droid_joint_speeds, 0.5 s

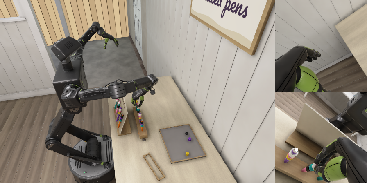R joints 110 24 -124 69 -41 104 37, 459 -192 154, -1 0 -100, -100 2 1, 3, tips 16 36 124, 24 52 125, 6 56 125, -10 43 56, -22 41 51. L joints 90 93 -43 116 -88 99 -151, 339 432 347, 0 0 -100, -99 -10 0, 96, tips 15 12 123, 21 -106 124, 4 -106 125, -13 -107 122, -28 -104 102. Torso joints 414. Base. Camera 311 -1145 1035, 12 78 -62, 98 -19 -5

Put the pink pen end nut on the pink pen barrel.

[0.13, 0.60, -0.03, 0.49, 0.28, -1.01, 1.60, 1.00, 0.000, 0.000, 0.000, 0.000, 0.000, 0.000, 0.000, 0.000, 0.000, 0.000, 0.000, 0.000, 0.000, 0.000, 0.000, -0.01, 0.01, -0.01, 0.00, 0.00, -0.01, -0.01, 0.00, 0.000, 0.000, 0.000, 0.000, 0.000, 0.000, 0.000, 0.000, 0.000, 0.000, 0.000, 0.000, 0.000, 0.000, 0.000, 0.002, 0.000, 0.000, 0.000]
